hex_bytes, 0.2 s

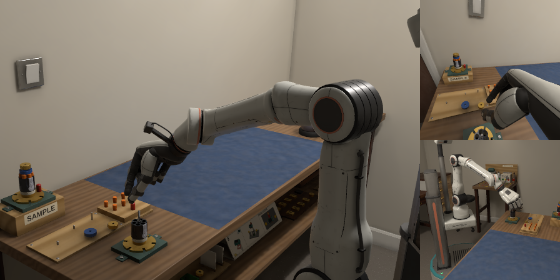R -191 570 1199, -44 88 -16, -38 -2 92, 8, tips 22 45 176, 22 86 178, 9 61 105, -14 57 94, -30 56 84. Base. Camera 703, 1 33 95, 100 -3 0

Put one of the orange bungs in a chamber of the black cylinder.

80890A8457ED6B87FAF1780180E80A800800800800800800800800800800800800800800800
